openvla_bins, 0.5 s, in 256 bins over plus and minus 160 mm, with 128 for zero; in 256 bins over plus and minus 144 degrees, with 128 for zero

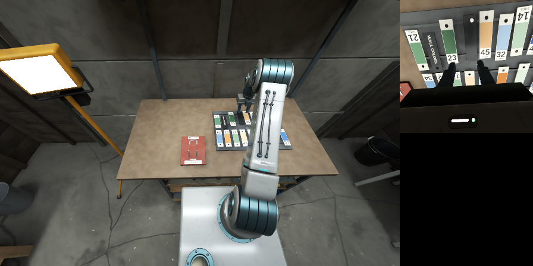R 279 -146 934, 0 59 81, 100 -3 2, 44. Base. Camera 795, 0 -59 -81

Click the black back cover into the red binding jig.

127 125 171 128 128 128 103 128 128 128
